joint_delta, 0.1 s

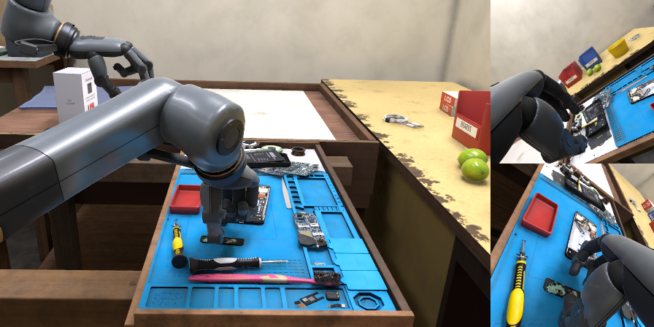R joints 39 39 -27 84 64 -68 -20, 672 -195 16, 1 0 -100, 67 74 0, 14, tips 17 25 108, 26 67 109, 6 44 75, -13 40 67. L joints 117 73 -119 119 -153 35 -79, 611 126 163, 46 -12 -88, -85 23 -47, 30, tips 16 -23 123, 26 -70 125, 6 -70 125, -13 -40 66. Torso joints 496. Camera 451 -746 353, 39 85 -36, 91 -40 3

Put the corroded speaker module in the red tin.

R497492495484499512485499t500500500i500500500m500500500r500500500 L500500500501500500500501t500500500i500500500m500500500r500500500
